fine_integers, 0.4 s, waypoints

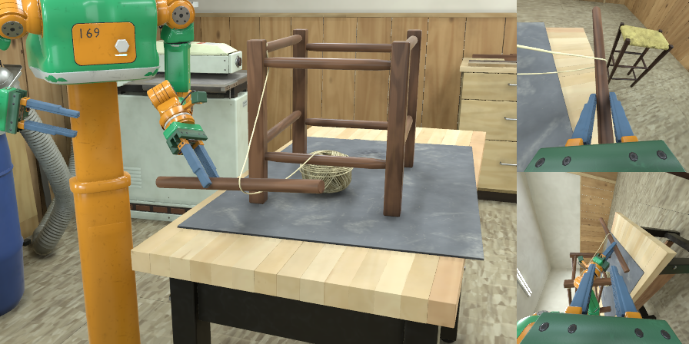R 285 -107 261, 43 87 -23, -10 -21 -97, 28. L 400 135 141, 73 18 -66, 45 -86 25, 24. Camera 1485 -257 499, -87 40 -28, 42 91 -1
28470,-10735,26091,-17679,4118,-3274,2782,39958,13516,14076,27042,8296,12729,2408

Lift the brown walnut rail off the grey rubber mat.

28479,-10746,26087,-17680,4117,-3274,2782,39798,8211,12658,27173,4751,11542,0
